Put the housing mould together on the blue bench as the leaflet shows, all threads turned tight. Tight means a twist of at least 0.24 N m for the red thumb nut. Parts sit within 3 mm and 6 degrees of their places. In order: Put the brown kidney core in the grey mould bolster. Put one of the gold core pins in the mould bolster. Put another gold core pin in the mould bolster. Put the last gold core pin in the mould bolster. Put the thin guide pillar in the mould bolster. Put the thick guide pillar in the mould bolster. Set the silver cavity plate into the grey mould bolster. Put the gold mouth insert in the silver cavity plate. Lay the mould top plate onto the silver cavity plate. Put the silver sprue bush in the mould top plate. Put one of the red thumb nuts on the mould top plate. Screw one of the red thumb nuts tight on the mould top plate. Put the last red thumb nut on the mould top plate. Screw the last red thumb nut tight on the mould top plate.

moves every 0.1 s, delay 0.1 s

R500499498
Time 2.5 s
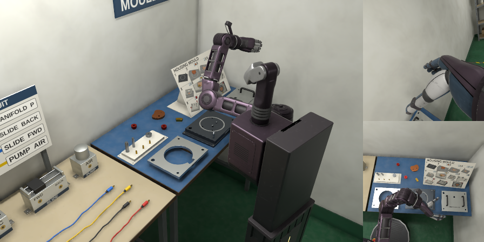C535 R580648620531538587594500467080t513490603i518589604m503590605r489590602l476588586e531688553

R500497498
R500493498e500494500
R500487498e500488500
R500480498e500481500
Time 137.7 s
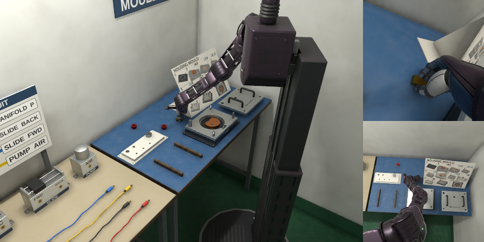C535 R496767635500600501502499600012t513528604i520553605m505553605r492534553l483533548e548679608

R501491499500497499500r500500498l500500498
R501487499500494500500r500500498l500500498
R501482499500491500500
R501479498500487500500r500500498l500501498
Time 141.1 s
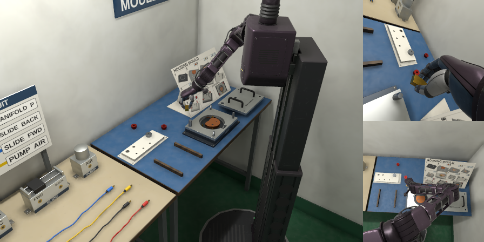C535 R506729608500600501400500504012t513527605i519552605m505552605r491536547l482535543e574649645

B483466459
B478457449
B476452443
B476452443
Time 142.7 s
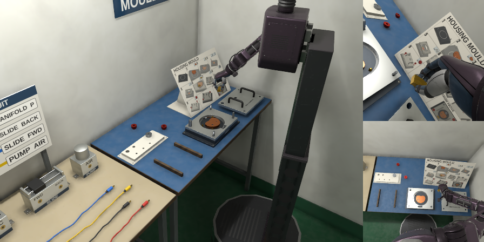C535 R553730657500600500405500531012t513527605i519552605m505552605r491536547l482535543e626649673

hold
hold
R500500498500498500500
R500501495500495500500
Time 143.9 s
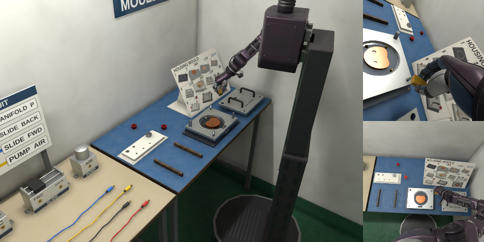C535 R553730647500600501400500492012t513527604i519552605m505552605r491536547l482535543e624647675

R501494482500481500500
R501494482500481500500
R501494482500481499500
R500494482500480499500
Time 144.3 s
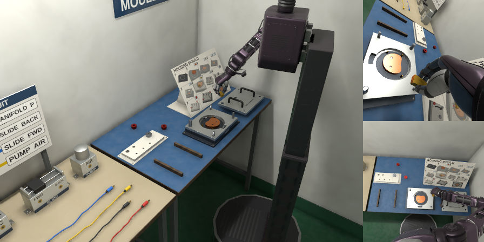C535 R554727638499600500408500462012t513527604i519552605m505552605r491536547l482535543e619643677

R500493481500480500500
R500493481500480500500
R501494481500481500500
R501495481500481500500
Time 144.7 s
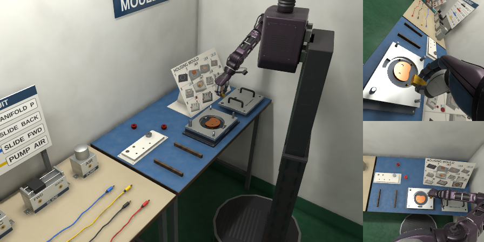C535 R554725632500600500420500440012t513527604i519552605m505552605r491536547l482535543e614641679

R502496481500481499500e473489503
R501496481500480499500e469488502
R500498481500480500500e468490500
R501500481500480500500e468492498
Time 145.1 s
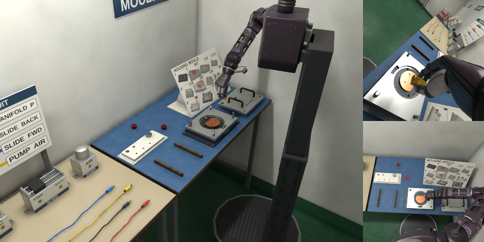C535 R554723624500600500442500418012t512527604i519552605m505552605r491536547l482535543e600637680

R501502482500481499500e469494496
R501503482500481499500e471498494
R501505482500481500500e475502493
R502508483500480500500e480507492
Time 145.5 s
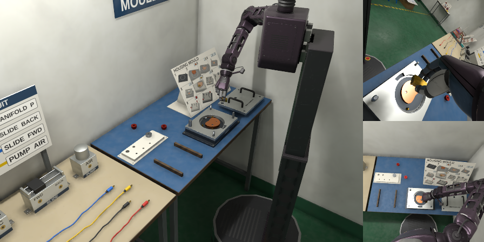C535 R555725617500600500466500406012t512527604i519552605m505552605r491536547l482535543e588636677

R501510485500480500500e484513490
R501512486500481500500e488516490
R501513487500481500500
R501514488500480500500
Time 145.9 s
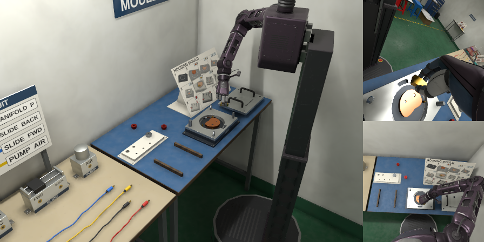C535 R555729611500600500493500400012t512527604i519552605m505552605r491536547l482535543e582642673

R501515490500480500500
R501516491500481500500
R500517493500481500500
R501517493500481500500
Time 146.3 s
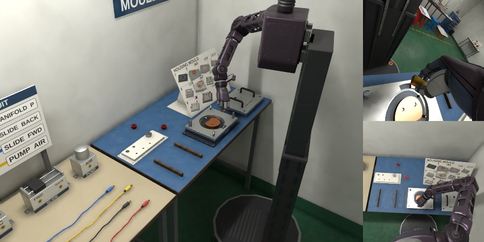C535 R555736608500600500521500402012t512527604i519552605m505552605r491536547l482535543e576648667

R501516494500480500500
R500517494501480501500
R500517495501481500500
R500517496500481500500e485511481
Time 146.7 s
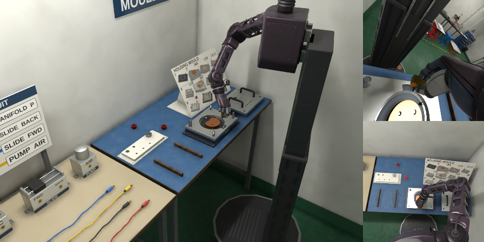C535 R555743606500600500548500412012t512527604i519552605m505552605r491536547l482535543e571654660

R501517496500481500500
R500517496500481500500
R500516497501482500500
R500514497501484501500
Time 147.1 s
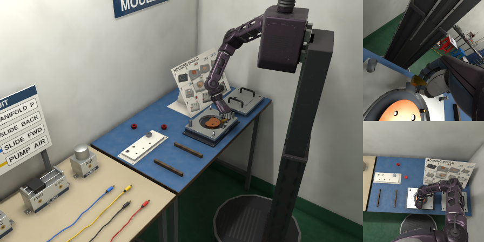C535 R556749605500600499567499426012t512527604i519552605m505552605r491536547l482535543e567658654

R500510498501488501500
R500506498500492500500
R501503499
hold
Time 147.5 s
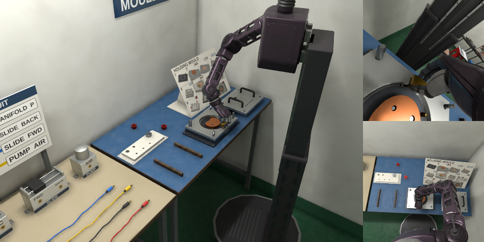C535 R556754604500600500580500440012t512527604i519552605m505552605r491536547l482535543e564661648

R500500499
hold
hold
R499499498502500498500
R499500498505501496500
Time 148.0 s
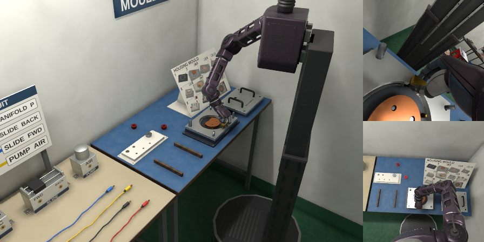C535 R556754604501600501580500440012t512527604i519552605m505552605r491536547l482535543e564661647

R498500498507501495500
R498500498508501494500
R498501499507501494500
R499502499504501496500
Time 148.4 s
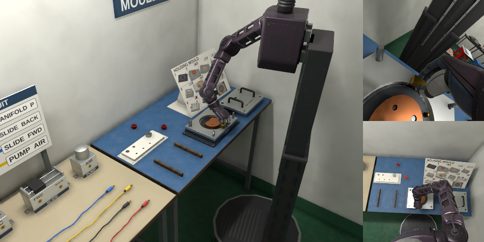C535 R555755604509599510579499439012t512527604i519552605m505552605r491536547l482535543e560662642

R500502498
R500502498501500500500
R500501498
R500500498499500501500
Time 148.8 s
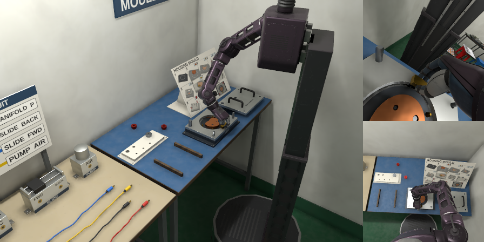C535 R555756604511599512579499438012t512527604i519552605m505552605r491536547l482535543e560663641

R500500498497500502500
R501500499495500504500
R501500500493500505500e506497511
R501500501492500506500
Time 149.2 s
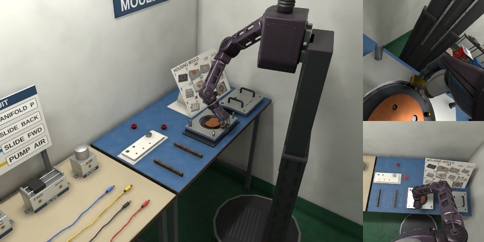C535 R555756604506600505579499438012t512527604i519552605m505552605r491536547l482535543e562663644

R501501500494500505500
R501502499497500503500
hold
R501501499
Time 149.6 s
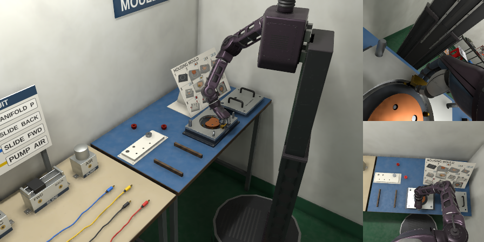C535 R555756604501600500579499438012t512527605i519552605m505552605r491536547l482535543e564663646

hold
Rt500515495i500493498m499492497
hold
hold
Rt500508498i499497499m500496499
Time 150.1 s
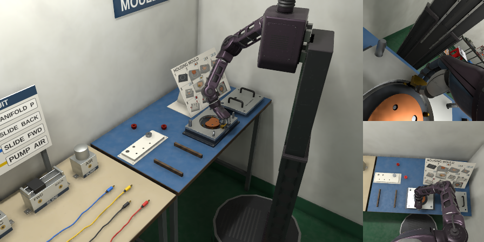C535 R555756604501600500579499438012t512527605i520552605m504552605r491536547l482535543e564663646

Rt501500500i499500500m501500500
Rt500498500i499502500m501502500
R501501499500500500500t500497500i500505500m500505500
Rt500495499i500507500m500507500r500500501l500500501
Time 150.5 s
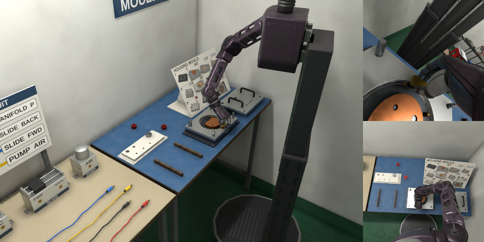C535 R555756604501600500579499438016t512524605i519553605m505553605r491536547l482535543e564663646

Ri500508500m500507500r500500503l501498502
Ri500507501m500506501r500499503l500498504
Rt500499500r500498505l500499503
R500499499i501504501r500499503l500500502
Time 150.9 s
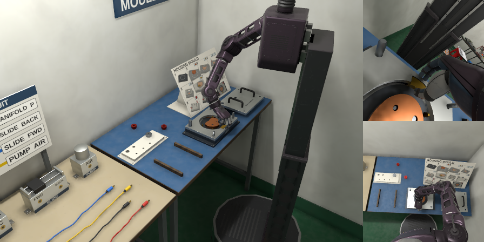C535 R555756604501600499579499438026t512520604i519559605m505559605r491535550l482533546e564663646

R500496499i501499500l500501503
R500492499i500497499m501501500r500500502
R500488499i500496500m500498500l500500501
R500486499m500497500r500500502l501500501
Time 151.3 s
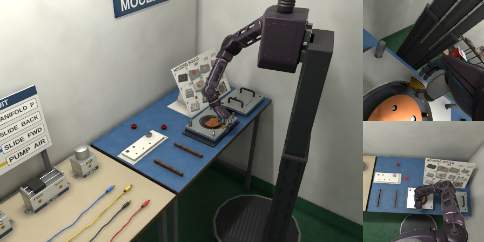C535 R555754604501600499579499439027t512520604i520559605m505561605r491534553l481534549e564661648

R500489499i500499500
R500493498r500500501
R500497499r500499501l500499501
hold
